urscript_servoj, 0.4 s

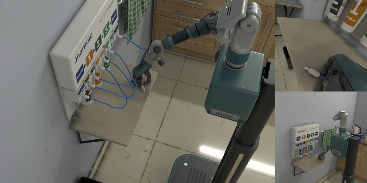R joints 30 60 -61 92 95 -35 -26, 454 -204 -3, -18 22 -96, 78 63 0, 11, tips 18 28 107, 18 65 108, 6 43 75, -10 41 66, -22 39 60. Torso joints 758. Camera 102 870 1436, 20 -57 -80, -94 -34 1
servoj([0.5154, 1.0496, -1.0669, 1.5986, 1.6525, -0.6043, -0.4559])
rq_move(226)
set_thumb([0.018, 0.028, 0.107])
set_index([0.018, 0.065, 0.108])
set_middle([0.006, 0.043, 0.075])
set_ring([-0.010, 0.041, 0.066])
set_little([-0.022, 0.039, 0.060])
set_torso([0.758])

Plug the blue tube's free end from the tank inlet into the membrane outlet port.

servoj([0.5425, 1.0896, -1.0861, 1.6885, 1.5047, -0.5825, -0.3175])
rq_move(225)
set_thumb([0.017, 0.029, 0.107])
set_index([0.017, 0.065, 0.107])
set_little([-0.021, 0.039, 0.059])
